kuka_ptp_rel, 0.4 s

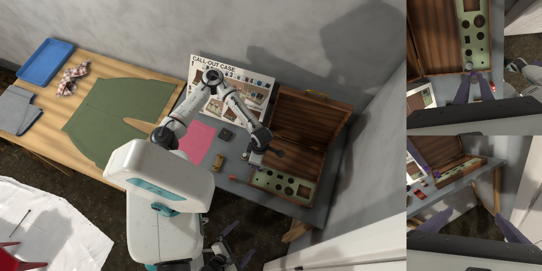R joints -34 40 -31 137 -4 -33 43, 300 -82 810, 65 51 -56, 36 -86 -37, 128. L joints 93 51 -96 117 91 -86 38, 400 204 932, -1 0 -100, -46 -89 0, 25. Torso joints 375. Base. Camera 207 -227 2114, -1 46 -89, 99 -13 -8

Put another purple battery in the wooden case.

R: PTP_REL {A1 0.00, A2 0.08, A3 0.03, A4 0.42, A5 0.05, A6 -0.38, A7 0.01}
L: PTP_REL {A1 -1.17, A2 -8.74, A3 0.47, A4 -14.15, A5 -0.11, A6 0.51, A7 -20.91}
L: GRIP(0.0)
SET_torso({t1 -2.1})
